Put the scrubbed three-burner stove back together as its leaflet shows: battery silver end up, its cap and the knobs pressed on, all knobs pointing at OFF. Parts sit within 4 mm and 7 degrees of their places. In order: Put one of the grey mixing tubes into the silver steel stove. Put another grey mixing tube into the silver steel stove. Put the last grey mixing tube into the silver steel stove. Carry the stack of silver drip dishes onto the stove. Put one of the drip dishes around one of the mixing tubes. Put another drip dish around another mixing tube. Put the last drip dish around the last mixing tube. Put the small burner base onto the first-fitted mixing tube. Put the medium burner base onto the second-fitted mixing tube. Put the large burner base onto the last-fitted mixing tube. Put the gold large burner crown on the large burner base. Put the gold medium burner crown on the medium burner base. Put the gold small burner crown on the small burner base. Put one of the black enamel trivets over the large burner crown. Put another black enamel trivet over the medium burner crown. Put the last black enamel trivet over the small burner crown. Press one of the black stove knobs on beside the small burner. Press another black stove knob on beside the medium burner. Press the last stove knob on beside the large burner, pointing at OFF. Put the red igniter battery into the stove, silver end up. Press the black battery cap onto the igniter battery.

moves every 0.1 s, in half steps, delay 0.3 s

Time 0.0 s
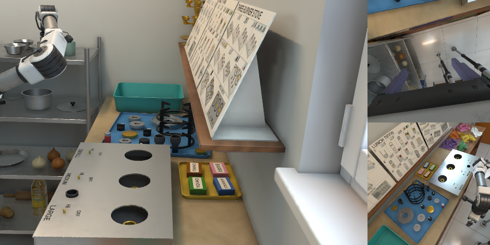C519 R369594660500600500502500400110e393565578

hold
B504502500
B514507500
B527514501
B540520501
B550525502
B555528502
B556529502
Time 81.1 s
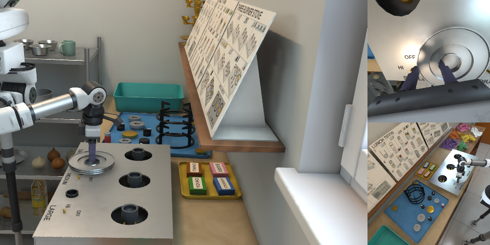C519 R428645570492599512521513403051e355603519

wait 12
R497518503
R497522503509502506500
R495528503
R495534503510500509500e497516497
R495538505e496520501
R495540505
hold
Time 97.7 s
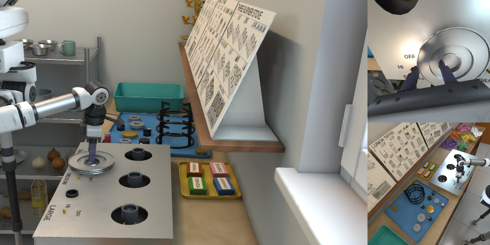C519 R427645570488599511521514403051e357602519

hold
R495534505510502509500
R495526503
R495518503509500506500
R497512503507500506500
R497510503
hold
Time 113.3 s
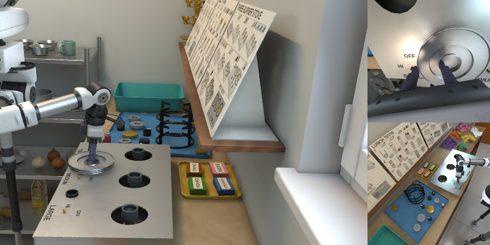C519 R427645570485598511522514403051e358601519

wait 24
R496510501506500508500
hold
hold
R497512503
hold
hold
hold
hold
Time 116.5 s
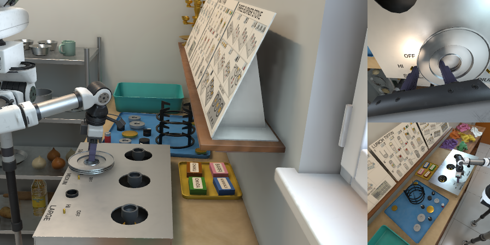C519 R427644570484598511522514403051e359601519

hold
R495516503
R495522503509502506500
R495528503511502507500
R495534505510502509500
R495538505
R495540505512502509500
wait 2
R495534503510502509500
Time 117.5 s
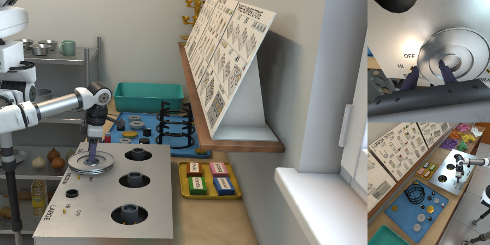C519 R427644570484598511522514403051e359601519

R495526503
R495518503509502506500
R497512503507502506500
hold
R498510501
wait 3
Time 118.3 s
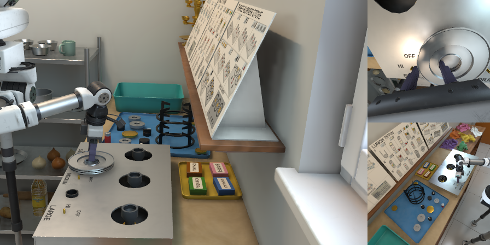C519 R427644570484598511521515403051e359601519

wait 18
R496510501506500508500
hold
hold
hold
hold
hold
hold
R497512503e498498500
Re496488499
Re498478501
hold
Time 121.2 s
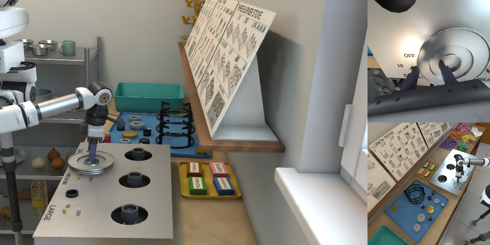C519 R427644570483598511522515403051e359601519

Re500494502
hold
hold
hold
R495516503
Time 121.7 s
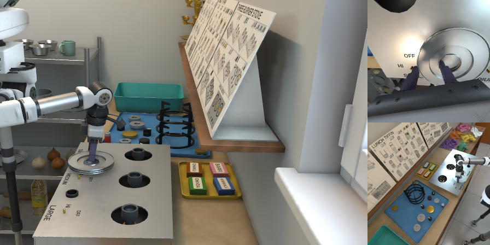C519 R427644570483598511521515403051e358595520

R495522503509502506500
R495528503
R495534505510502509500
R495538505
R495540505
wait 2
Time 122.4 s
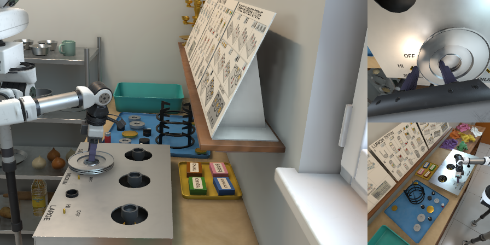C519 R427644570483598511521515403051e359595520

R495534505511502507500
R495526503509502506500
R495518503
R497512503507502506500
hold
R497510503
hold
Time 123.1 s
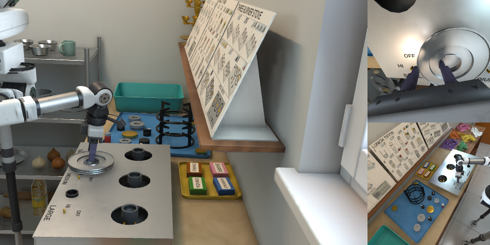C519 R427644570483598511521515403051e359595520

hold
hold
hold
hold
hold
hold
hold
hold
hold
hold
hold
hold
hold
hold
R496510501507500506500
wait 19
R495516503
R495522503508500508500
R495528503
R495534505510502509500
R495538505
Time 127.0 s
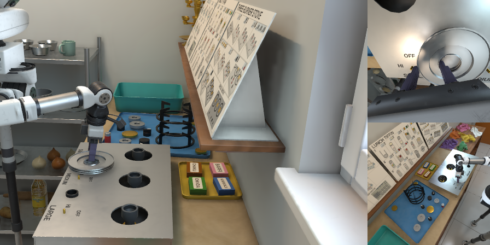C519 R427644570483598511521515403051e359595520

R495540505
R493540504512502509500
hold
R495534503510502509500
R495526503
R495518503509502506500
R495512503507502506500
hold
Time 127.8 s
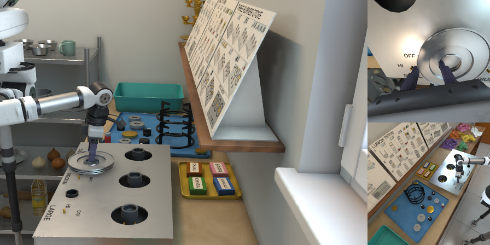C519 R427644570482598511521515403051e359595520

R498510501
hold
hold
hold
hold
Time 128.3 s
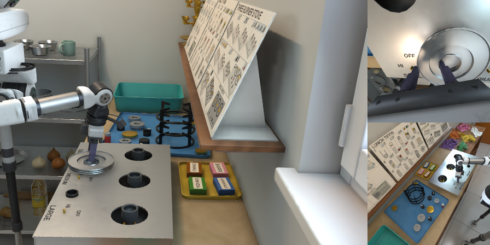C519 R427644570482598511521515403051e359595520

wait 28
R495512503506500508500
hold
hold
R495516503
R495522503509500506500
R495528503
R493534504510500509500
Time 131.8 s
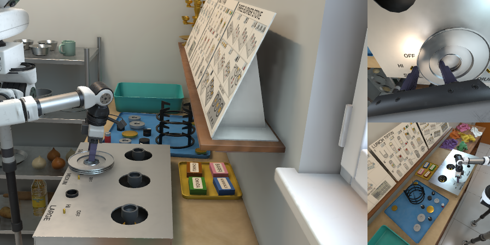C519 R427644570482598511521515403051e359595520

R493538504
R493540504512502509500
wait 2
R493534504510502509500
R495526503509502506500
R495518503
R495512503507500506500
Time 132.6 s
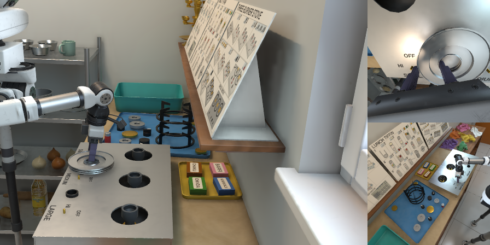C519 R427644570481598511521515403051e360595520

hold
hold
hold
hold
hold
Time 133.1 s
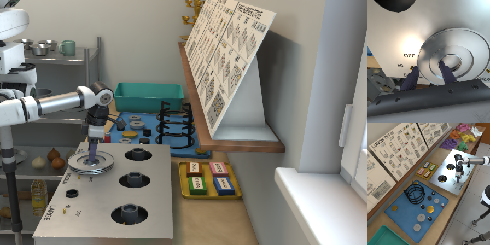C519 R427644570481598511521515403051e359595520

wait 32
R495516503509502506500
R495522503
R495528503511502507500
R495534505
R495538505
R493540504512502509500
hold
hold
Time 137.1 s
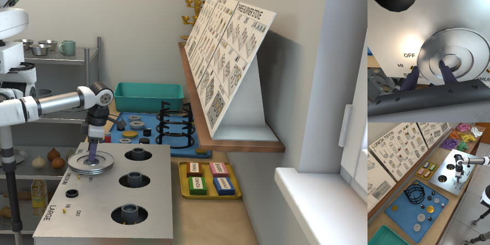C519 R427644570481598511522515404051e360595520

R495534503510502509500
R495526503509502506500
R495518503
R495512503507502506500
hold
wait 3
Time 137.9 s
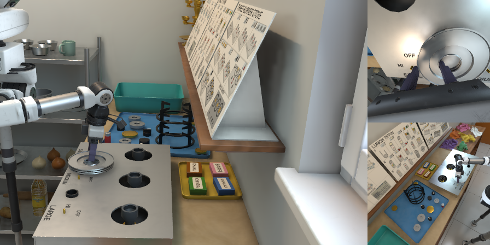C519 R427644570481598511521515404051e359595520

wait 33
R495516503
R495522503509502506500
R495528503511502507500
R495534503
R493538504
R493540504512502509500
hold
hold
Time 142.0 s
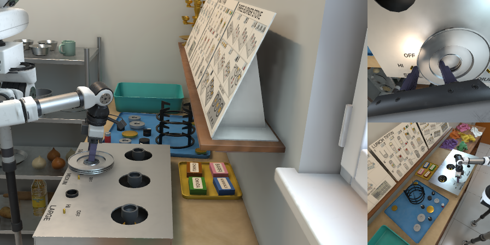C519 R427644570482598511521515404051e359596520

R495534503510502509500
R495526503508502508500
R495518503509502506500
R496512501507502506500
hold
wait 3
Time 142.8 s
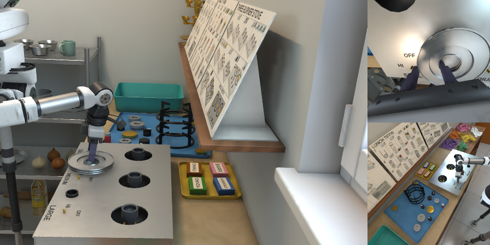C519 R427644570482598512521516404051e359596520

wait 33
R495516503
R495522503509502506500
R495528503510502509500
R495534503
R493538504
R493540504
hold
hold
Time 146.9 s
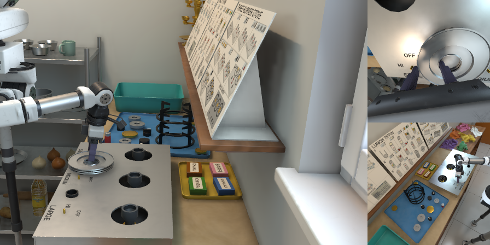C519 R427644570481598512521516404051e359596520

R495534503
R495526503
R495518503509502506500
R495512503507500506500
hold
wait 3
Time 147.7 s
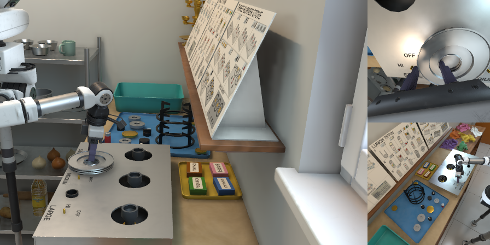C519 R427644570481598512521516404051e359596520

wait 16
R497512503507502506500
hold
hold
hold
hold
hold
hold
hold
hold
hold
hold
hold
hold
R498512501
Re498500500
hold
hold
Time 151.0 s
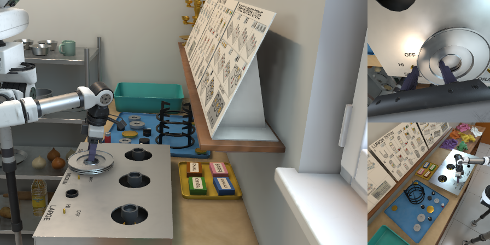C519 R427644570480597513521517404051e359596520

hold
R498516500496500501500
R499518498489500502500
R499522498
R499526498
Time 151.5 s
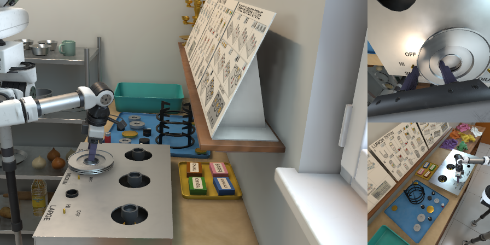C519 R427644570480597515521519404051e359595520

R497528497497500503500
R496530499
hold
hold
hold
